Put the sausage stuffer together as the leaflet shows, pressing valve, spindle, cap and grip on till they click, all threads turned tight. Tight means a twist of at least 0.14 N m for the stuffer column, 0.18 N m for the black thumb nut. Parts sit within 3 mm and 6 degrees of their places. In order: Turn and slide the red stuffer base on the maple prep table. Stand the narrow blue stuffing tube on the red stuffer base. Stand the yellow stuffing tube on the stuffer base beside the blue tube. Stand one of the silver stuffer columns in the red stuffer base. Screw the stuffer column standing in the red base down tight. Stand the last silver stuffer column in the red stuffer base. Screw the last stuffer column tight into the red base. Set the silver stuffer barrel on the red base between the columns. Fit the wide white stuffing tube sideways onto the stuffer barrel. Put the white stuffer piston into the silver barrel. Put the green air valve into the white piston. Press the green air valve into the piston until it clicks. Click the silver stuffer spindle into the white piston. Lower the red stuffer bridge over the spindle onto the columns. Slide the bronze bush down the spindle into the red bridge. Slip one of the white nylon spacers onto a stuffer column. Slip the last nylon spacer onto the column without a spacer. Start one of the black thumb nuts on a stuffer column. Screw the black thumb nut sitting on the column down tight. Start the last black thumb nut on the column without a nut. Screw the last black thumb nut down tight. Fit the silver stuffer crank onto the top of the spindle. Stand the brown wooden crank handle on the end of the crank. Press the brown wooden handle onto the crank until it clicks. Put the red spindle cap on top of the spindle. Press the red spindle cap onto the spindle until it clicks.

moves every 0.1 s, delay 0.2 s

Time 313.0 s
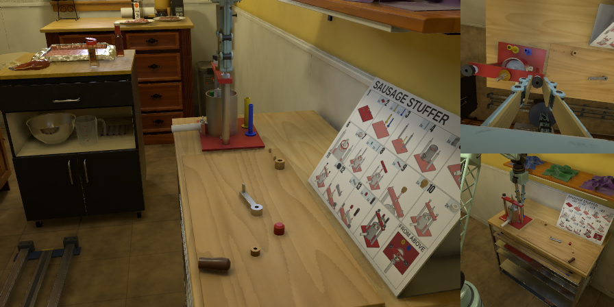C525 R495568543500600500516500401029e399429500

hold
hold
hold
R500500500500512500500
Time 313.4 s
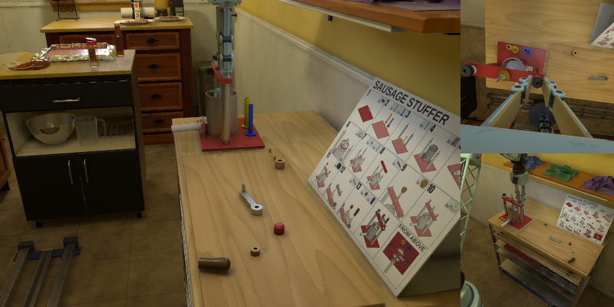C525 R495568543500600500516500401029e400429500

R500500500500525500500
R500500500500534500500
R500500500500539500500
R500500500500541500500
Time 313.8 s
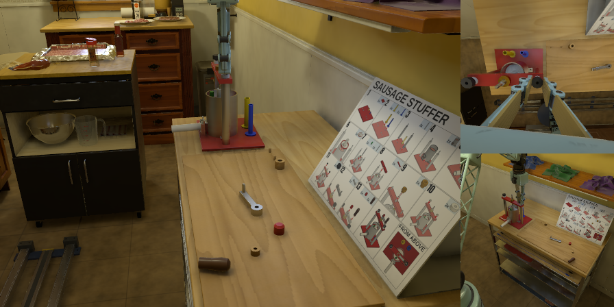C525 R495568543500600500485500401029e400429500

R500500500500542500500
R500500500500542500500
R500500500500542500500
R500500500500542500500
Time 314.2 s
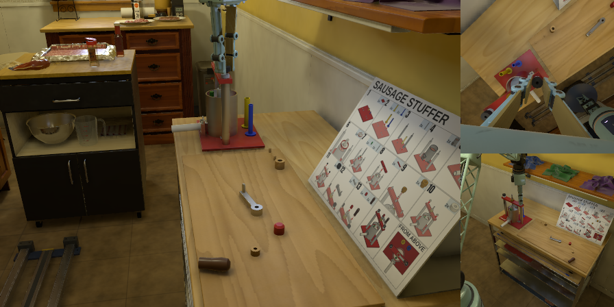C525 R495568543500600500430500429029e400429500

R500500499500542500500
R500500499500541500500
R500500499500542500500
R500500500500542500500
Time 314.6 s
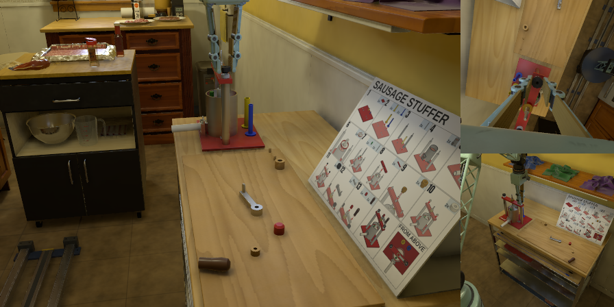C525 R495568543500600500401500483029e400429500

R500500499500542500500
R500500499500542499500
R499500499500542499500
R499500500500542500500
